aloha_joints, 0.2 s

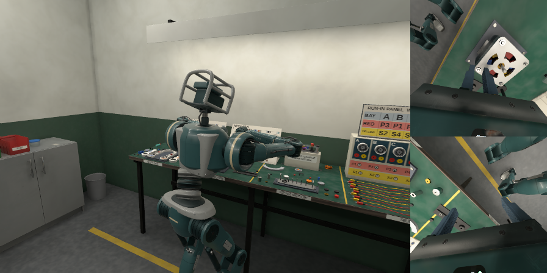R joints 86 24 -81 123 -90 98 -157, 319 -41 127, 2 0 -100, -97 26 -2, 100. L joints 96 46 -100 117 -90 82 -161, 401 164 85, 3 -1 -100, 79 61 2, 19. Torso joints 333. Base. Camera -785 -731 611, 72 65 -23, 67 -74 2
[1.674, 0.810, -1.742, 2.049, -1.576, 1.433, -2.817, 0.17, 1.507, 0.416, -1.416, 2.144, -1.567, 1.718, -2.732, 0.91, 0.333, 0.000, 0.000, 0.000]

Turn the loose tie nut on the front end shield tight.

[1.674, 0.810, -1.753, 2.046, -1.578, 1.422, -2.636, 0.15, 1.503, 0.417, -1.420, 2.145, -1.573, 1.716, -2.732, 0.91, 0.335, 0.000, 0.000, 0.000]
